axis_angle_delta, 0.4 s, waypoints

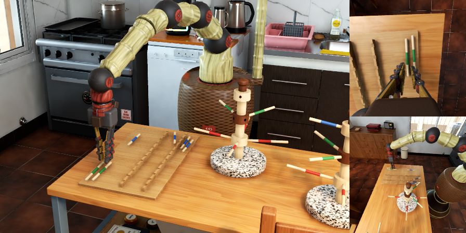R 769 -281 62, 0 -1 -100, -12 -99 1, 17. Base. Camera 2093 287 795, -90 -21 -38, -23 97 0

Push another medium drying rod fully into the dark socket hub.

position: 0.2 0.1 -3.4; rotation: 0.68 0.74 -0.02 0.1
base: 0.0 0.0 0.0
